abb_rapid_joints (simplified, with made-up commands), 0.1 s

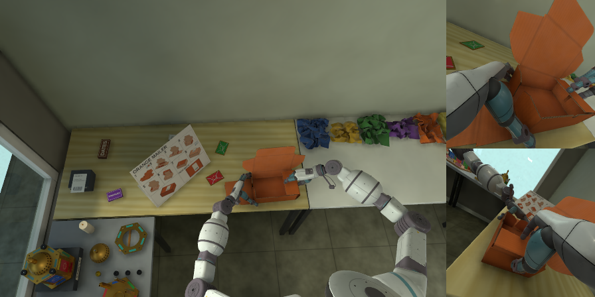R joints 66 43 -59 85 113 -49 -65, 729 -101 884, 7 38 -92, 20 90 39, 42, tips 21 14 153, 22 98 155, 9 56 79. L joints 47 39 -44 83 101 -30 9, 752 108 829, -7 -86 -51, -100 9 -1, 119, tips 19 30 142, 29 -152 137, 6 -146 145. Torso joints 514. Base. Camera 130 401 2578, 47 -8 -88, -20 -98 -1
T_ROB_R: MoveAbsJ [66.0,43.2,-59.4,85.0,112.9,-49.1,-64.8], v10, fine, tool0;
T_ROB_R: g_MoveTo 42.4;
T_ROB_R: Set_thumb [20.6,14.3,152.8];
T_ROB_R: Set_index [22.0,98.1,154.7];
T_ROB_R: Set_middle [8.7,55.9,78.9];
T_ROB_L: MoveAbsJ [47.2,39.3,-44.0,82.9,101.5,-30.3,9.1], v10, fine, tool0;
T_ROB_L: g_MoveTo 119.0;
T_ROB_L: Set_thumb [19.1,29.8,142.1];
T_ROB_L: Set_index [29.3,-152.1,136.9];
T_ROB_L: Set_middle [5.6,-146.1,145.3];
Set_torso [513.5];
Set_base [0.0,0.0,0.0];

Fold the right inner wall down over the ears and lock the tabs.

T_ROB_R: MoveAbsJ [68.5,43.0,-62.6,85.6,108.0,-49.1,-59.3], v150, fine, tool0;
T_ROB_R: g_MoveTo 26.4;
T_ROB_R: Set_thumb [25.1,45.3,148.0];
T_ROB_R: Set_index [25.0,68.7,148.4];
T_ROB_R: Set_middle [8.7,56.0,78.8];
T_ROB_L: MoveAbsJ [47.3,39.2,-44.2,83.0,101.4,-30.5,9.4], v30, fine, tool0;
T_ROB_L: Set_thumb [21.0,25.0,144.5];
T_ROB_L: Set_index [29.4,-150.8,137.6];
T_ROB_L: Set_middle [6.4,-138.3,147.9];
